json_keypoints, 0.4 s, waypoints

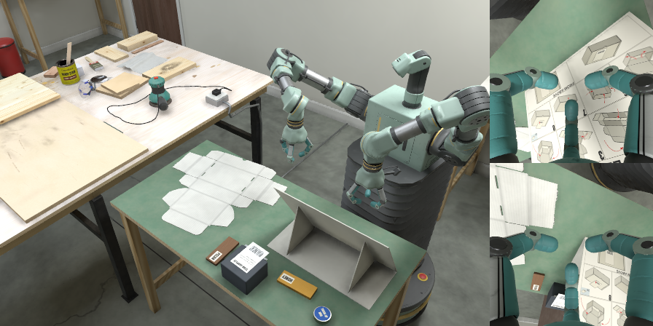R 409 -225 215, 0 -1 -100, 0 100 -1, 37, tips 0 -26 132, 23 14 132, -23 14 132. L 407 116 215, 0 1 -100, 0 100 1, 36, tips 0 26 133, 23 -13 132, -23 -13 132. Base. Camera 1371 696 1236, -48 -62 -62, -76 64 -4
{"right": {"points": [408.6, -224.0, 335.1, 408.6, -253.0, 215.3, 408.8, -196.2, 215.0], "thumb": [0.0, -26.2, 132.4], "index": [22.8, 13.6, 132.3], "middle": [-22.8, 13.6, 132.3]}, "left": {"points": [407.6, 115.7, 335.2, 407.3, 144.5, 215.4, 407.3, 88.4, 215.1], "thumb": [0.0, 26.3, 132.7], "index": [22.6, -12.9, 132.4], "middle": [-22.5, -12.7, 132.4]}, "base": [0.0, 0.0, 0.000]}

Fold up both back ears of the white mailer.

{"right": {"points": [409.0, -225.6, 334.6, 409.0, -254.5, 214.7, 409.1, -197.6, 214.5], "thumb": [0.0, -26.3, 132.4], "index": [22.9, 13.6, 132.3], "middle": [-22.9, 13.6, 132.3]}, "left": {"points": [408.1, 114.2, 335.3, 407.6, 143.6, 215.5, 407.6, 86.5, 215.1], "thumb": [0.0, 26.2, 132.7], "index": [22.8, -13.1, 132.5], "middle": [-22.8, -12.8, 132.5]}, "base": [-11.2, -69.3, 0.035]}
